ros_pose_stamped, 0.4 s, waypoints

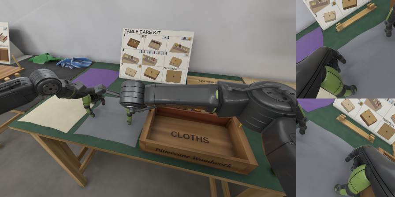R 456 171 26, 0 17 -99, 100 5 1, 44, tips 15 6 124, 15 87 125, 6 44 75, -10 40 66, -22 39 59. L 458 332 26, 0 -20 -98, -100 7 -1, 42, tips 15 -8 124, 15 -86 125, 6 -43 75, -10 -40 66, -21 -39 60. Base. Camera 105 22 414, 76 17 -63, 22 -97 0
right_pose: {position: {x: 0.4555, y: 0.1711, z: 0.0264}, orientation: {x: -0.687, y: -0.722, z: -0.061, w: 0.059}}
right_gripper: {position: 0.0441}
right_thumb: {thumb_x: 0.0149, thumb_y: 0.0062, thumb_z: 0.1241}
right_index: {index_x: 0.0150, index_y: 0.0868, index_z: 0.1252}
right_middle: {middle_x: 0.0064, middle_y: 0.0438, middle_z: 0.0745}
right_ring: {ring_x: -0.0097, ring_y: 0.0399, ring_z: 0.0658}
right_little: {little_x: -0.0216, little_y: 0.0389, little_z: 0.0595}
left_pose: {position: {x: 0.4576, y: 0.3316, z: 0.0261}, orientation: {x: 0.678, y: -0.728, z: 0.073, w: 0.071}}
left_gripper: {position: 0.0418}
left_thumb: {thumb_x: 0.0150, thumb_y: -0.0078, thumb_z: 0.1243}
left_index: {index_x: 0.0152, index_y: -0.0855, index_z: 0.1253}
left_middle: {middle_x: 0.0057, middle_y: -0.0435, middle_z: 0.0746}
left_ring: {ring_x: -0.0098, ring_y: -0.0403, ring_z: 0.0659}
left_little: {little_x: -0.0210, little_y: -0.0388, little_z: 0.0597}
base: {forward: 0.0000, left: 0.0000, turn_left: 0.000}

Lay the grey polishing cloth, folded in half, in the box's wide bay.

right_pose: {position: {x: 0.4555, y: 0.1711, z: 0.0224}, orientation: {x: -0.687, y: -0.722, z: -0.061, w: 0.059}}
right_gripper: {position: 0.0353}
right_thumb: {thumb_x: 0.0149, thumb_y: 0.0159, thumb_z: 0.1243}
right_index: {index_x: 0.0150, index_y: 0.0787, index_z: 0.1253}
right_middle: {middle_x: 0.0064, middle_y: 0.0438, middle_z: 0.0734}
right_ring: {ring_x: -0.0097, ring_y: 0.0399, ring_z: 0.0648}
right_little: {little_x: -0.0212, little_y: 0.0388, little_z: 0.0593}
left_pose: {position: {x: 0.4576, y: 0.3316, z: 0.0221}, orientation: {x: 0.681, y: -0.725, z: 0.076, w: 0.067}}
left_gripper: {position: 0.0400}
left_thumb: {thumb_x: 0.0151, thumb_y: -0.0085, thumb_z: 0.1243}
left_index: {index_x: 0.0153, index_y: -0.0845, index_z: 0.1254}
left_middle: {middle_x: 0.0057, middle_y: -0.0435, middle_z: 0.0739}
left_ring: {ring_x: -0.0100, ring_y: -0.0402, ring_z: 0.0665}
left_little: {little_x: -0.0210, little_y: -0.0392, little_z: 0.0595}
base: {forward: -0.0006, left: 0.0000, turn_left: 0.000}
